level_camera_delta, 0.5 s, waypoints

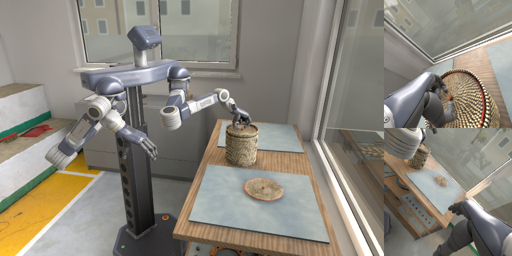R -209 491 890, 3 100 1, 100 -3 3, 96, tips 15 -12 123, 21 106 124, 4 106 125, -13 107 122, -28 104 102. L 269 566 1323, 6 100 2, -96 6 -28, 12, tips 18 -28 107, 17 -65 108, 6 -44 66, -10 -41 59, -21 -41 53. Base. Camera 752, 0 39 92, 100 1 0

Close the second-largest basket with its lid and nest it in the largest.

R500500500t500500500 L500479500500500500499t500499500i500500500m500501507r500501506l500501506 B500500500
